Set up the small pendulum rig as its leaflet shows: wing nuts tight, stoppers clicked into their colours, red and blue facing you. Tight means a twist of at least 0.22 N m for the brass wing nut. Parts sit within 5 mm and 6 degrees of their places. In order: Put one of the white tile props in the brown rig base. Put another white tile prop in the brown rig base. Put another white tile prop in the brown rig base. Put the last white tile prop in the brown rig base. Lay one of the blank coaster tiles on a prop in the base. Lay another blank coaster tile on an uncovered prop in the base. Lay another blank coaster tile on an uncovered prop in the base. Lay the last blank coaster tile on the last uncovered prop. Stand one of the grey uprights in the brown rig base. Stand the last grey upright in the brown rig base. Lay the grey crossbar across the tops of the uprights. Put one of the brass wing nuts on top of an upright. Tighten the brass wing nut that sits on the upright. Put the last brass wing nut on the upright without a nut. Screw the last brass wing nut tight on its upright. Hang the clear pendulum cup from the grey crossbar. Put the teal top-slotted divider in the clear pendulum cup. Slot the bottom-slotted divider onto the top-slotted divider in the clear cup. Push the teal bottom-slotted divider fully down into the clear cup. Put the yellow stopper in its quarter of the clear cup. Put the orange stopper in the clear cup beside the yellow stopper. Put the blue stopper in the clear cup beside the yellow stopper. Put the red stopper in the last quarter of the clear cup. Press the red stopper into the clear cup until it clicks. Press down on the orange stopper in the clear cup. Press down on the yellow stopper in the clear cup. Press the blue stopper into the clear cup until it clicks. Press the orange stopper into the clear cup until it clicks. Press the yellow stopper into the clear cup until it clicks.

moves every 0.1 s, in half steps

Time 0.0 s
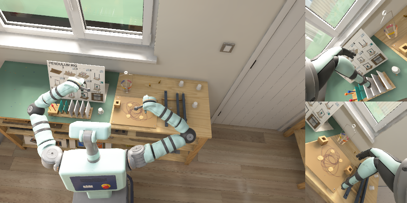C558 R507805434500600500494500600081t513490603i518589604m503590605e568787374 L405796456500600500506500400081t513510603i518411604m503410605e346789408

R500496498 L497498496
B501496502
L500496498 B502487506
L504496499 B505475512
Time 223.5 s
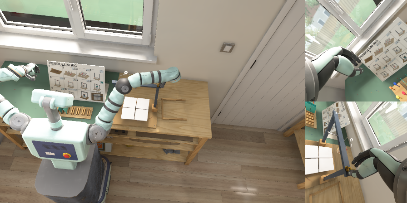C558 R526785465500600500436500577018t512524604i520554605m505555606e474744426 L339770461501598517493517402015t512475604i520447605m505447605e270764431

R499532496
R497518496
hold
R497496496
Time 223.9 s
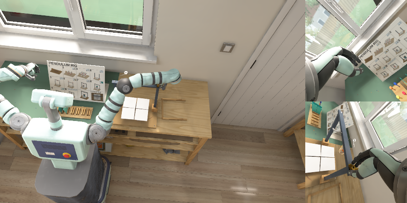C558 R526789465500600501434499575018t512524604i520554605m505555606e476746427 L339770461501598517493517402015t512475604i520447605m505447605e270764431

Rt500504500i500498501m500496500
Rt500505500i500497500
Rt500503500i500498500m500498499
Rt501511497i499495498m500494497
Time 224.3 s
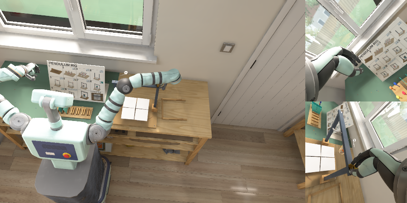C558 R526789465500600501434499575011t513528604i520552605m505551605e476746427 L339770461501598517493517402015t512475604i520447605m505447605e270764431

R498496498500514500500t502520493i498491497m500490496
R498496498500556500500t502516494e454488519
R497496496500592500500t501514495i499493498
R497496496500606500500
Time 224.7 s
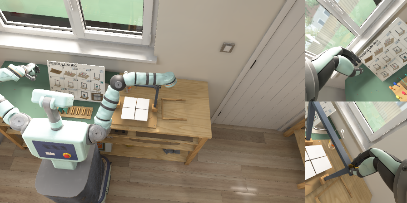C558 R526789465500600501478499597007t512530604i519549604m506550605e466744431 L339770461501598517493517402015t512475604i520447605m505447605e271764431

R498496498498608500500i499495498m499492496
R498496498498610500500t503512495
R500496498500610500500t503510496i500497499m499494497
R500496498500610500500t503508497i500498500m499495498
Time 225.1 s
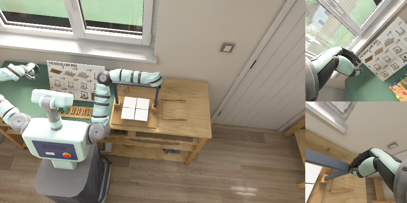C558 R526789465499600501557500582007t512530604i520549604m505550605e446751443 L339770462501598517493517402015t512475604i520447605m505447605e271764431

R498496498498610500500t502509497m499494498e432568548
R498498498498608500500t502510497i499497499m500493497
R500498500500608498500t502509497
R500498500498610498500i499496498m500493497
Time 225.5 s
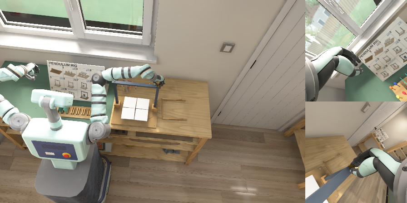C558 R526789465500600501599500513007t512530604i519549605m506550605e435765452 L339770461501598517493517402015t512475604i520447605m505447605e270764431

R500498500498610500500i500497499
R502498498500610500500
R502498498500610500500
R502498498498610502500
